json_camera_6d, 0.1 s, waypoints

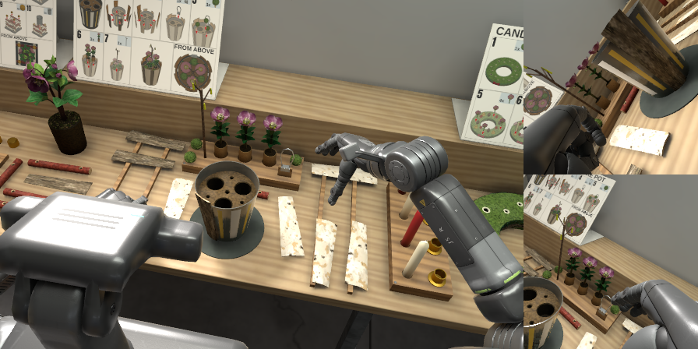R 130 -2 861, -42 53 73, -10 -83 55, 96, tips 15 -12 123, 21 106 124, 4 106 125, -13 107 122, -28 104 102. L -313 108 1035, 6 31 95, -73 67 -17, 30, tips 16 -16 107, 16 -78 107, 6 -43 74, -10 -40 66, -21 -39 60. Base. Camera 1796, 6 -68 -73
{"right": {"position": [0.130, -0.002, 0.861], "rotation": [-0.900, -0.160, -0.406, -0.099, -0.832, 0.546], "gripper": 0.096, "thumb": [0.015, -0.012, 0.123], "index": [0.021, 0.106, 0.124], "middle": [0.004, 0.106, 0.125], "ring": [-0.013, 0.107, 0.122], "little": [-0.028, 0.104, 0.102]}, "left": {"position": [-0.313, 0.108, 1.035], "rotation": [0.685, 0.677, -0.269, -0.726, 0.667, -0.170], "gripper": 0.030, "thumb": [0.016, -0.016, 0.107], "index": [0.016, -0.078, 0.107], "middle": [0.006, -0.043, 0.074], "ring": [-0.010, -0.040, 0.066], "little": [-0.021, -0.039, 0.060]}, "base": [0.000, 0.000, 0.000]}

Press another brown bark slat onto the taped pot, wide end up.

{"right": {"position": [0.130, -0.003, 0.862], "rotation": [-0.903, -0.163, -0.397, -0.093, -0.828, 0.553], "gripper": 0.096, "thumb": [0.015, -0.012, 0.123], "index": [0.021, 0.106, 0.124], "middle": [0.004, 0.106, 0.125], "ring": [-0.013, 0.107, 0.122], "little": [-0.028, 0.104, 0.102]}, "left": {"position": [-0.328, 0.112, 1.042], "rotation": [0.765, 0.575, -0.289, -0.642, 0.715, -0.277], "gripper": 0.030, "thumb": [0.016, -0.016, 0.107], "index": [0.016, -0.079, 0.108], "middle": [0.006, -0.043, 0.074], "ring": [-0.010, -0.040, 0.066], "little": [-0.021, -0.039, 0.060]}, "base": [0.000, 0.000, 0.000]}
